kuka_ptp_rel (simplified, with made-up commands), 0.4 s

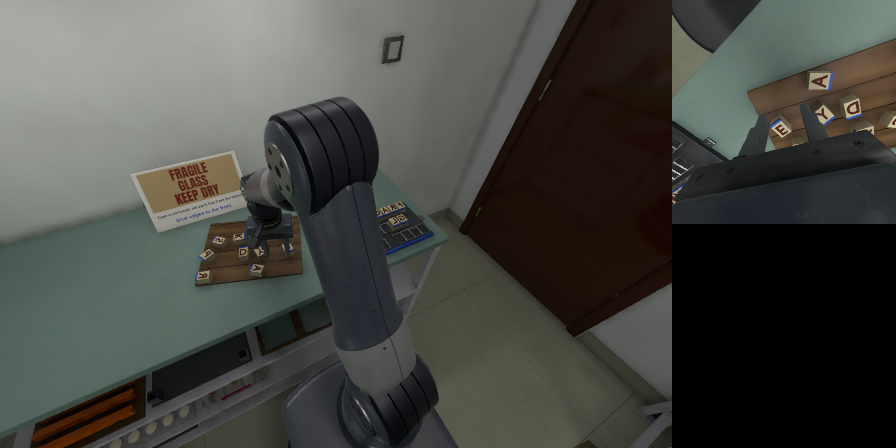R joints -9 33 91 0 55 30, 491 64 935, 1 -1 -100, 36 93 0, 46. Torso joints 496. Base. Head -26 47. Camera 13 118 1522, 61 -31 -73, -45 -90 0

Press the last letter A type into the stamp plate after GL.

PTP_REL {A1 -7.29, A2 3.88, A3 -2.67, A4 0.15, A5 -1.16, A6 20.73}
